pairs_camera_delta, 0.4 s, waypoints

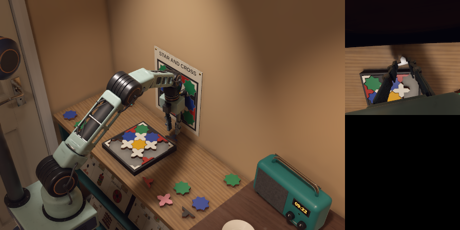R 4 60 1824, 3 75 66, 81 37 -46, 33. Base. Camera 1241, 0 -78 -62

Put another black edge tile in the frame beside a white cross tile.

position x=+2 y=+24 z=+21 rotation rx=+0.1 ry=+0.5 rz=+0.1
